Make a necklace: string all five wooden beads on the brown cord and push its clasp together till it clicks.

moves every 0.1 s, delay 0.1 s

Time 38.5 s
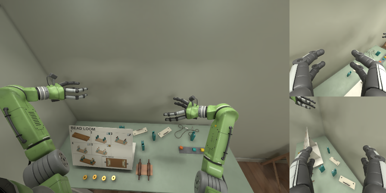C541 R538618359421537548552500585126t518426647i518574647m482573647r482426647e563639271 L408593373556541572579500439070t518543647i518457647m482457647r482543647e417609279

Lt500522501i500475501m500475501r500525501
Lt500525499i500474499m500474499r500526499
Li500482498m500482498r500518498
Lt500510498i500491498m500491498r500509498
hold
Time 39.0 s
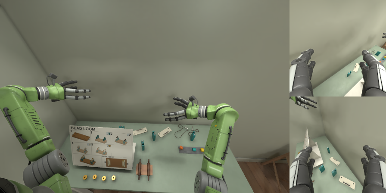C541 R538618359421537548552500585126t518426647i518574647m482573647r482426647e563639271 L408593373556541572579500439126t518572647i518428647m482428647r482572647e417609279

hold
hold
B500496500
B500489500
B500481500
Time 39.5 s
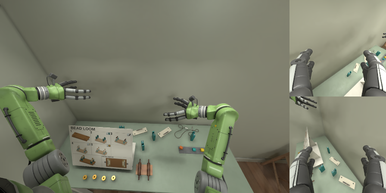C541 R539618359421538548552500585126t518426647i518574647m482573647r482426647e564639271 L409593373556540572579500439126t518574646i518426647m482426647r482574647e417609279

B499473500
B499466499
B499459499
B499453499
B499447499
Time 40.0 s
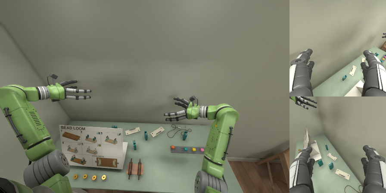C541 R539618359421537548552500585126t518426647i518574647m482573647r482426647e561639271 L409593373556541572579500439126t518574646i518426647m482426647r482574647e415609279

B499442499
B499439499
B499436499
B499434499
B499432499
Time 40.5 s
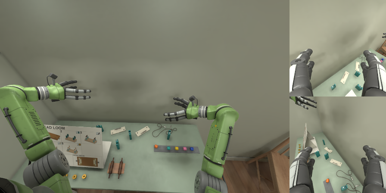C541 R539618359421538548552500585126t518426647i518574647m482573647r482426647e560639271 L409593373556540572579500439126t518574646i518426647m482426647r482574647e414609279

B498432499
B498432499
B499434499
B499436499
B499439499
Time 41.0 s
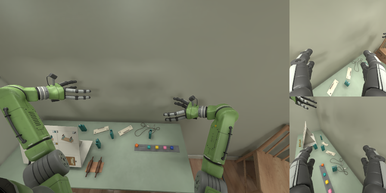C541 R538618359421537548552500585126t518426647i518574647m482573647r482426647e559639272 L408593373556541572579500439126t518574646i518426647m482426647r482574647e413609279

B499444499
B499449499
B499455500
B499461500
B499468500
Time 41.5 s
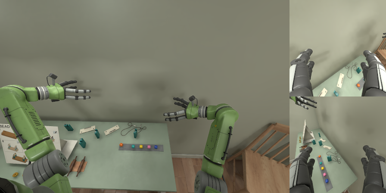C541 R538618359421537548552500585126t518426647i518574647m482573647r482426647e560639271 L408593373556541572579500439126t518574646i518426647m482426647r482574647e414609279

B500475499
B500483500
B500491500
hold
hold
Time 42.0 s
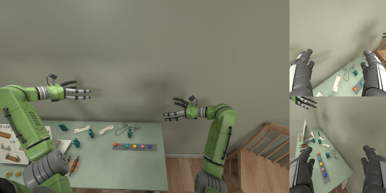C541 R538618359421537548552500585126t518426647i518574647m482573647r482426647e561639271 L408593373556541572579500439126t518574646i518426647m482426647r482574647e415609279

hold
hold
hold
hold
hold
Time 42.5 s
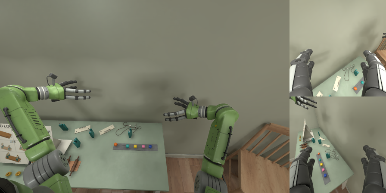C541 R538618359421538548552500585126t518426647i518574647m482573647r482426647e563639271 L408593373556540572579500439126t518574646i518426647m482426647r482574647e417609279

hold
hold
hold
R500500497500498500500t500506500i500494500m500495500r500505500e499494499 L507506496498501501500t500494500i500505500m500505500r500495500e506499497
R501501495499496500500t500511500i500489500m500489500r500511500 L517514493497503503500t500488500i500511500m500511500r500489500
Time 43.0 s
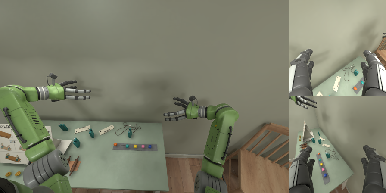C541 R538618359421538548552500586126t518426647i518574647m482573647r482426647e563639271 L409593373556541572579500439126t518574646i518426647m482426647r482574647e417609279

R502502492499494499500t500511500i500488500m500489500r500511500 L526521488495505505500t500488500i500511500m500511500r500489500
R503503490498493499500t500509499i500489499m500490499r500510499 L532528484492506507500t500490500i500511500m500511500r500489500
R503501489498491499500t500507499i500489499m500490499r500510499 L534528482491507508500t500493500i500511500m500511500r500489500
R502500488499491499500t500506500i500489500m500489500r500510500 L533529480491507508500t500495500i500511500m500511500r500489500
R502498487500491499500t500505500i500487500m500488500r500512500 L532528477491507508500t500495500i500511500m500510500r500490500
